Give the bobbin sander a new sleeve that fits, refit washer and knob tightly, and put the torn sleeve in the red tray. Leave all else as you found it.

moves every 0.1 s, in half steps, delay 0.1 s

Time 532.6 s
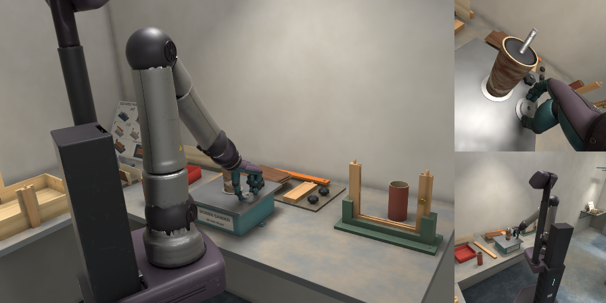C519 R504629526502600504577496564038t514522624i524574625m506575625r490543556l478542551e460513450

Rt500491501
Rt501496500i500501500r500499501l500500501
Rt500502500
R500492497t500504500
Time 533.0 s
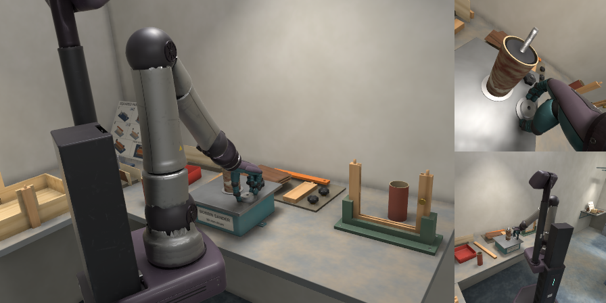C519 R504629526502600504576496564046t514514624i524575625m506576625r490543556l478542552e460513450

R500472497t500504500
R502446499t500494500i500509500m500509500r500499502l501498502
R502416499500498500500r500499504l500499503
R502396499500492500500t501493500l501498505
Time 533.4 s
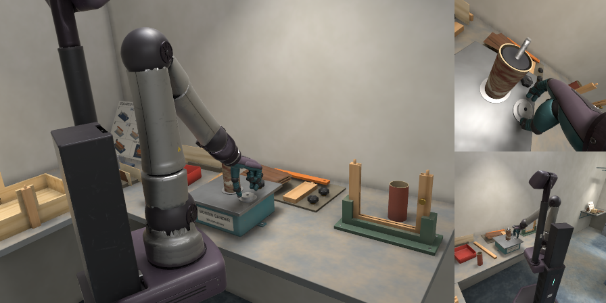C519 R504624526502600504577496564050t514514625i524580626m506580625r490542558l478540553e459512447

R499390498498478501500i500502500r500497504l500500503e478512408
R496390501498466501500m501500500r500499505l500500503e493514414
R492394506498456501500r500500505l500500502
R490396513498454501500
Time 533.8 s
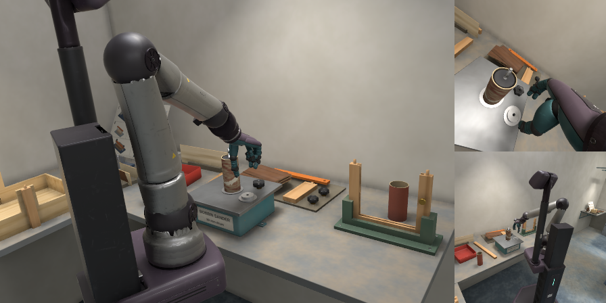C519 R504606526502600504568496573059t515510624i524584626m506584625r490540564l478540557e454514432

R483402524497452502500l501500501
R476412537497452502500l501500501
R467430554497452500500
R459454568497454500500
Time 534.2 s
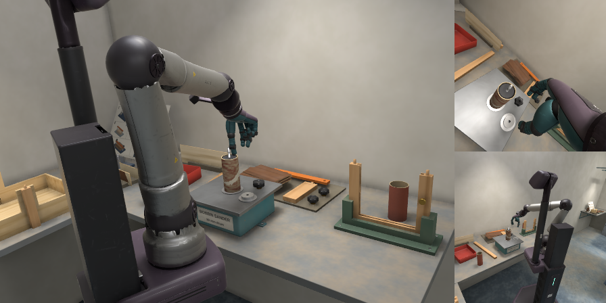C519 R501590531500600502546498589059t515510624i524584626m507584625r490541566l479540559e457515425

R456486573497456500500
R458516566498458501500
R469548545500458500500
R483572524500460500500
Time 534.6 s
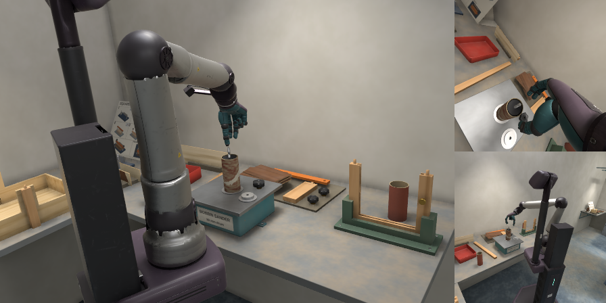C519 R494588543499600500522500598059t515510624i524584626m507584625r490541566l479539559e460514434

R493584508499464498500
R498582501500472500500
R500566497502482499500
R502546496
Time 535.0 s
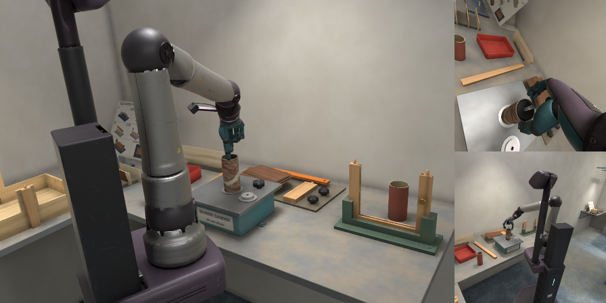C519 R493603545500600500501500600059t515510624i524584626m507584625r490541566l479539559e459513447

R502526496
R500512497500500500500
R500504497
Rt500505500i500495500m500495500
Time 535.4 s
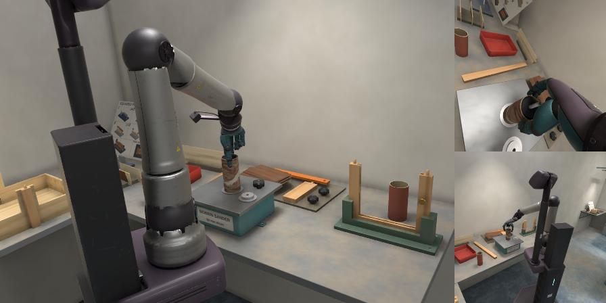C519 R493606545500600500500500600059t515510624i524584626m507584625r490541566l479539559e459513449

hold
Rt500505500i500495500m500495500
Rt500504500i500495500m500495500
Rt500499500i500495500m499500500
Rt500502500i500499500m500499500
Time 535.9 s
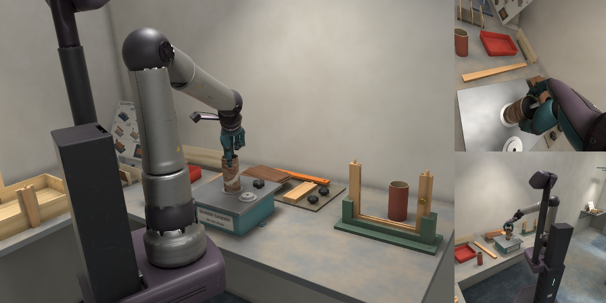C519 R493606545500600500500500600051t515513625i524578626m507579626r490541566l479539559e459513449

Rt500509499i499498499m500497499r500500498l500500499
Rt501516498i499495499m500493498r500500497l500500497
Rt501517498i499493499m500492498
Rt501517498i500491499m500491498r500500497
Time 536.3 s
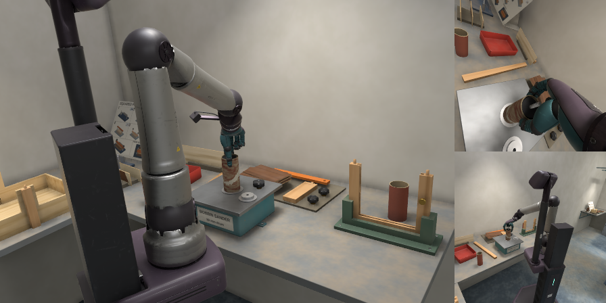C519 R493606545500600500500500600048t515515624i524578625m506578625r490541563l479540556e459513449

Rr500500497l501501498
Rl501501498
Ri499492499r500500497l500501498
hold
Rr500500497l500500498
R500482497
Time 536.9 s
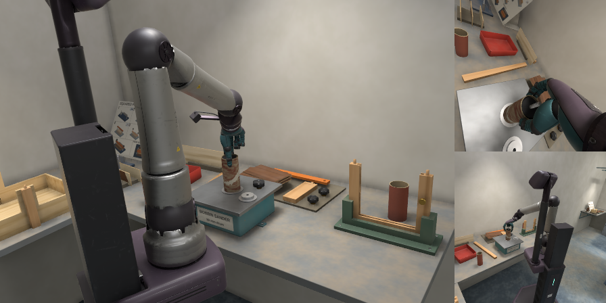C519 R493606545500600500500500600048t515515624i524577625m507578625r491541559l479541554e459513449

R499460498r499501498l500501498
R499434498
R499418498
R500410497r500501499
